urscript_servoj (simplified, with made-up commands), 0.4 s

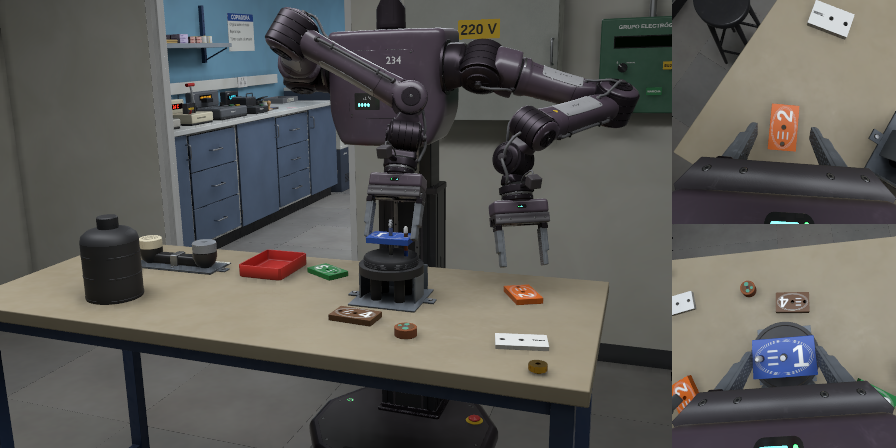R joints 109 -16 -115 96 -68 -10 22, 422 120 138, 45 0 -89, 0 -100 0, 87. L joints -43 69 23 133 -69 -44 -41, 336 370 77, 33 17 -93, 46 -89 0, 74. Torso joints 734. Base. Camera 1794 584 501, -90 -38 -23, -38 92 -3
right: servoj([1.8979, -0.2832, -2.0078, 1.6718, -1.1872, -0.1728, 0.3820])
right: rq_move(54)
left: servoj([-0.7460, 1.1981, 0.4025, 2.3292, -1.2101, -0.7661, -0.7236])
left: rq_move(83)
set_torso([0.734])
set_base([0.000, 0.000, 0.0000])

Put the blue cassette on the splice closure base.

right: servoj([1.7977, -0.2831, -2.0240, 1.6307, -1.1976, -0.2541, 0.3494])
right: rq_move(76)
left: servoj([-0.7471, 1.1969, 0.4038, 2.3298, -1.2103, -0.7666, -0.7243])
set_base([0.000, 0.000, 0.0003])
